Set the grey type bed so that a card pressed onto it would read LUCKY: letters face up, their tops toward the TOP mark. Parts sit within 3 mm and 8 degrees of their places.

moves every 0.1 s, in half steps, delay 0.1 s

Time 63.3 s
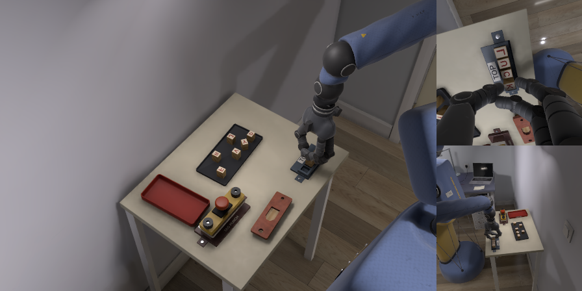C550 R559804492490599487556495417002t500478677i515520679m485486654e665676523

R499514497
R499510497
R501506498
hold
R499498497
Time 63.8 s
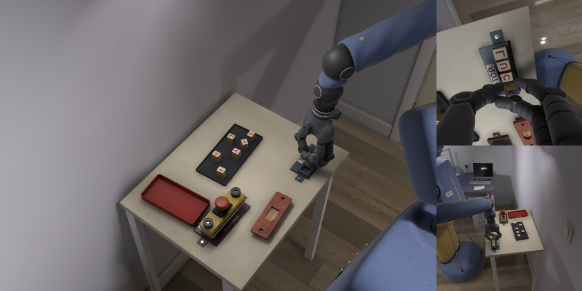C550 R559807492490599487556495417002t500478677i515520679m485486654e665678524

hold
R499498497
hold
hold
Rt500496499i500503499
hold
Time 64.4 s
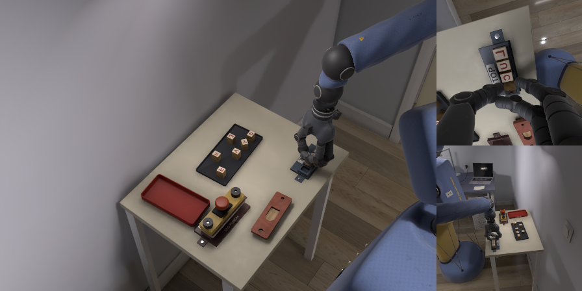C550 R559807492490599487556495417002t500478677i515520679m485486654e664678524

hold
Ri500503500
hold
hold
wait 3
R498498495504500495500
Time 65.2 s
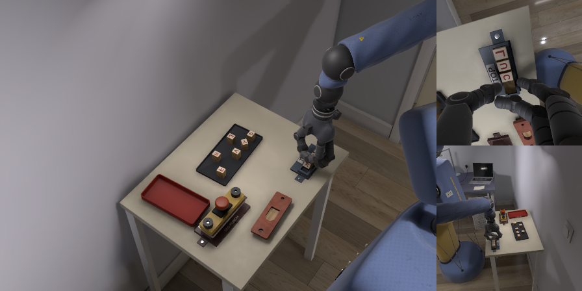C550 R559807492490599487556495417008t500474676i515525678m485485654e664678524

R496498494509500492500
R492498491518500485500
R494498487526502479500
R490498486529502476500
R490500486529502476500e362476502
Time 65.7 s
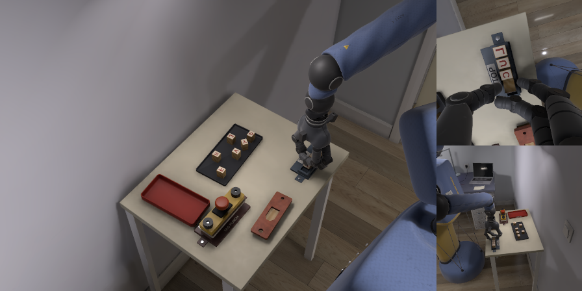C550 R558807491502600502555500416008t500474676i515525678m485485654e649672525

R492502487529500476500
R492504487529500476500
R490502486529502478500
R490504486530502479500
R492506487529502478500
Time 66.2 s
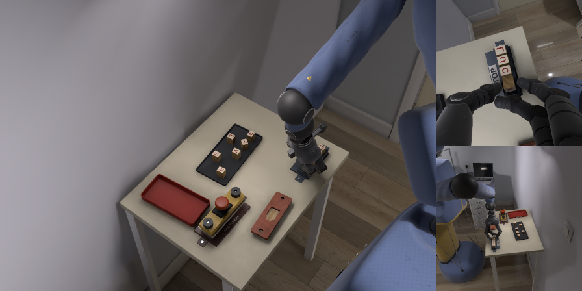C550 R556808489522594527555511417008t500474676i515525678m485485654e609666523

R494508487527502477500
R495506490524500481500e370506454
R496502492517500487500e407494458
R498500495e452490473
hold
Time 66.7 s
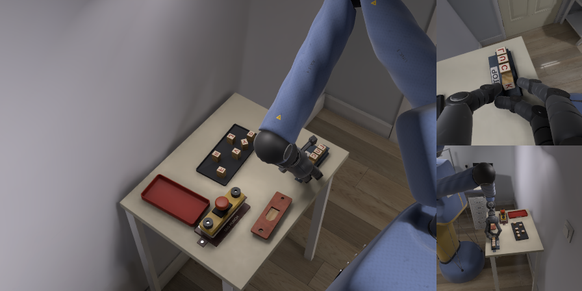C550 R555810488536582545556519420008t500474676i515525678m485485654e574665511

hold
R499498497500500500500
hold
hold
R501496498e495486490
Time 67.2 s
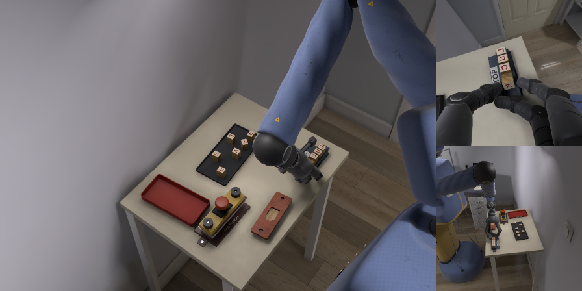C550 R555810488536582545556519420008t500474676i515525678m485485654e571664510

R500496500e492482487
hold
hold
hold
hold
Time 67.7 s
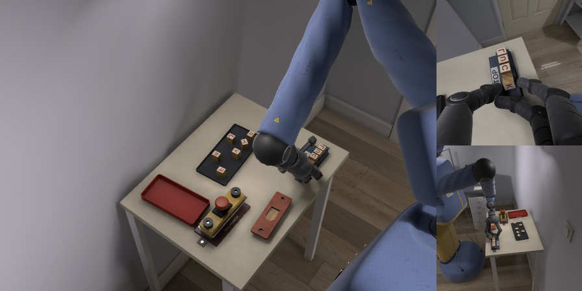C550 R555810488536582545556519420008t500474676i515525678m485485654e570662508

Rt500503501i500497501
hold
Rt500503501
Rt500504500i500497500
Ri500496500
hold
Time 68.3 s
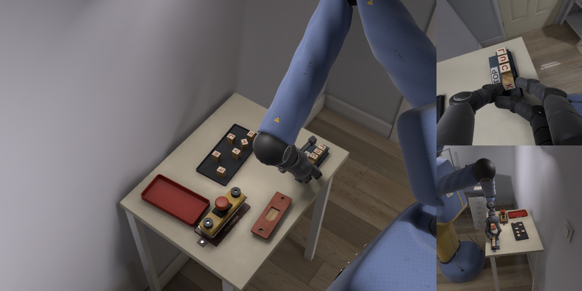C550 R555810488536582545556519420003t500478677i515521679m485486654e570662508

Ri500496499
Ri500495499
Ri500494498
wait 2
R499494497i500494498e498490493
R499490497e499478489
R500482500497500503500e527472501
R502478501489500509500t500504498i500495498e568474519
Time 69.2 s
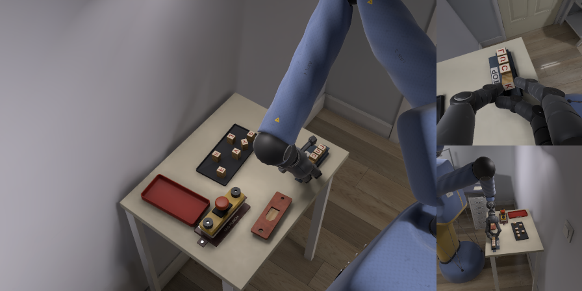C550 R555809488536582545556519420001t500478677i515517678m485486654e569659506

R505474504482500515500t500505498i500495499
R506474506476500519500t500507498
R506476506473500523500i500496499
R507478504473500523500t500507498i500495499
R504478506473500523500
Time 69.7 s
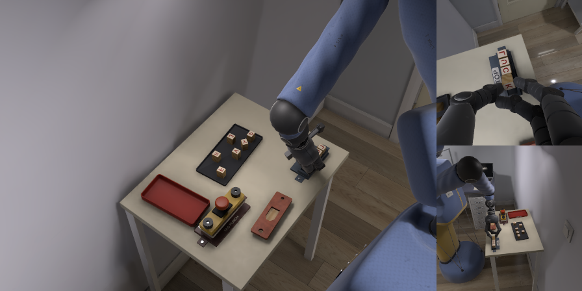C550 R556804489524592530554513417000t500479677i515517679m485486654e598653514

R504482506471500522500
R506486506473500523500
R507488504476500519500e643546519
R503490503482500515500e609546514
R502496501489500509500e567532508
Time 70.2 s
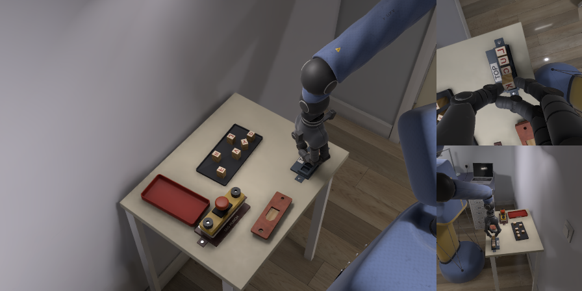C550 R557800490503600504553502415000t500479677i515518679m485486655e643661522

R501498498494500504500
R499498497
R499498497499500502500
hold
hold
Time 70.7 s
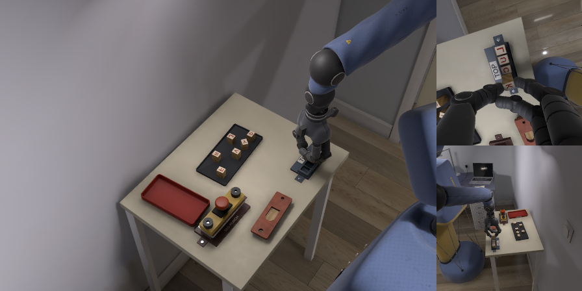C550 R557800491500600500553500415000t500479677i515518679m485486655e648663522

R500498500492500504500
R501498503484502509500
R507500504476504515500
R507500504473504518500
R504502506475504519500
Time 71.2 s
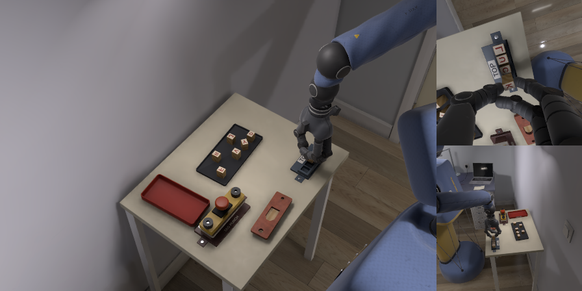C550 R558800491493599489552494414000t500479677i515518679m485486655e660669522

R502504505478504516500e575546492
R501502503484504509500
R501500498490502505500
hold
hold
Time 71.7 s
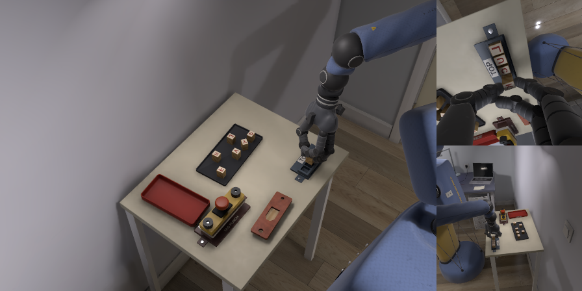C550 R558801492482594472550485415000t500479677i515518679m485486655e676679521

hold
R501502498499500502500
R501506498
R501508498
R499508497e507526504
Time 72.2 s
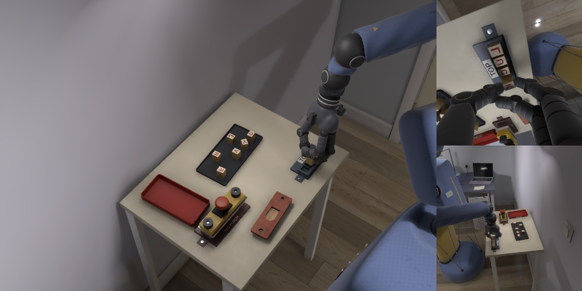C550 R559802492481594471550484415000t500479677i515518679m485486655e677680521

R499510497e511534506
R501510498e509532505
R501512498
R499514497
R499510497
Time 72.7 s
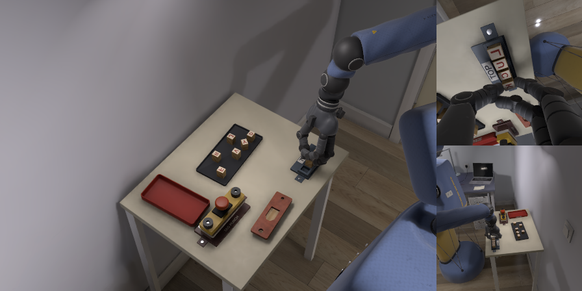C550 R559806492481594471550484415000t500479677i515518679m485486655e678686522

R499506497
hold
hold
hold
Rt500497499i500503499
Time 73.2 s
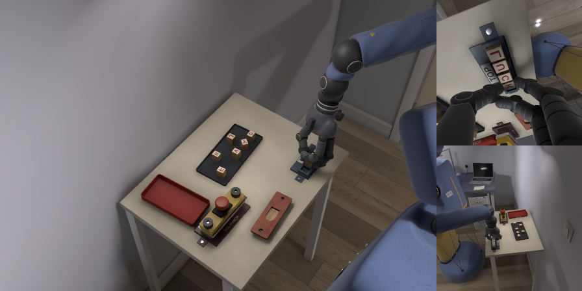C550 R559808492481594471550484415000t500479677i515518679m485486655e677687523

hold
hold
Rt500497500i500504500
Rt500499500i500503500
Ri500502500
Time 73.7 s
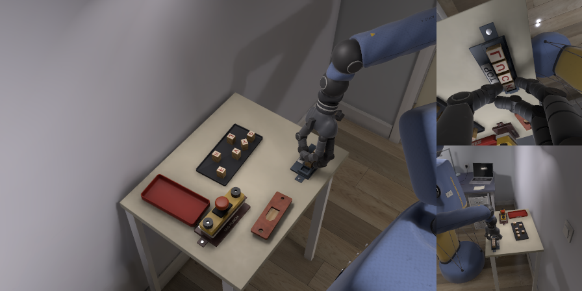C550 R559808492481594471550484415005t500476676i515521678m485485654e677687523

Rt500501500
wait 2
R501488498
R499476497
R496470499502496501500
R492468499503490503500
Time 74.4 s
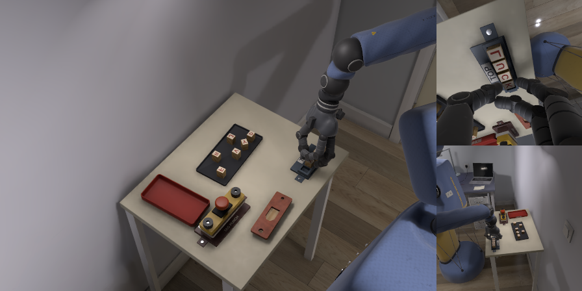C550 R559806492481594471550484415006t500475676i515523678m485485654e678686522

R482472504509474505500
R469478511514456507500e459470507
R454484518520436511500e437460510
R442488522525420515500e420460511
R437492525527408513500e409462511
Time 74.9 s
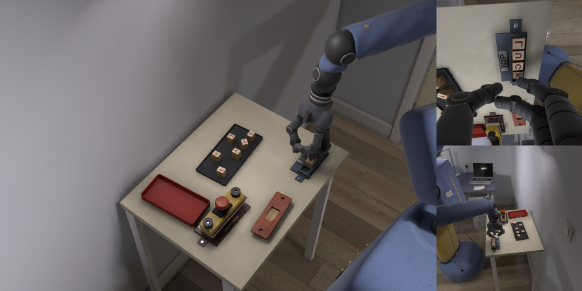C550 R552800495483595475575496435006t500475676i515523678m485485654e669679523

R433494528527402513500e400466508
R433496528526400511500e401462504
R436496527525400508500e401464500
R435496524523400508500e401462494
R435496524521400505500e402462490
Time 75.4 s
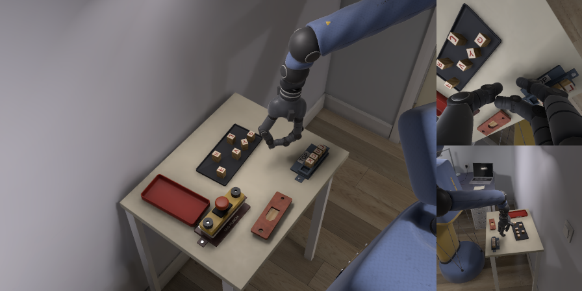C550 R535799503491598485597512520006t500475676i515523678m485485654e642668525

R436496527520402503500e401464485
R437498525518404502500e405468482
R444500521515414499500e424498493
R452500517511426498500e439512498
R463504515509442499500
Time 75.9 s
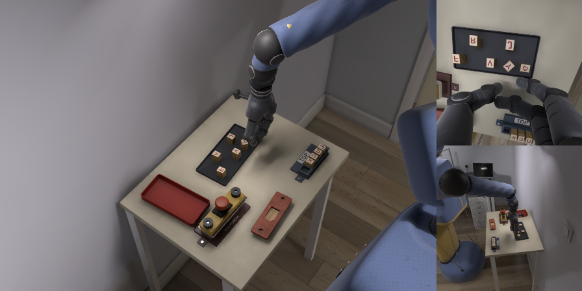C550 R517799511498600496539504592006t500475676i515523678m485485654e614661521

R471504511507456498500
R484506505505472498500
R489506501503486499500
R496504499
R499502497
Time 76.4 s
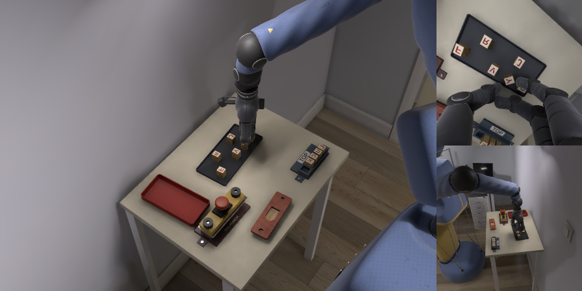C550 R512801514501600500510500599006t500475676i515523678m485485654e607660519

hold
hold
hold
R501506498502500501500
R501516498
R501522496
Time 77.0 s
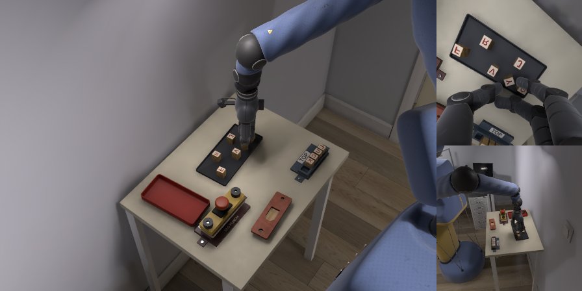C550 R512802514500600500510500599006t500475676i515523678m485485654e606660520

R501524498
R499520497
R499510497
R501504498
R501500498
